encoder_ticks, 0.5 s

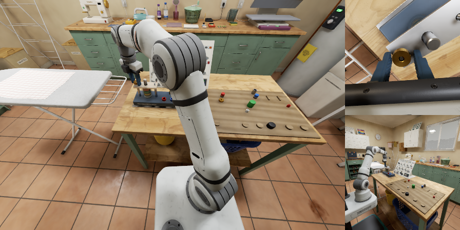R joints -33 29 73 -1 78 -110, 561 324 145, 1 -1 -100, -60 -80 0, 37. Torso joints 321. Base. Camera 0 146 527, 63 -3 -77, -5 -100 0
1671,2374,2875,2042,2940,801,37,321,0,0,2048

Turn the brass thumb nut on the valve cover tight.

1671,2373,2876,2042,2940,147,37,321,0,0,2048
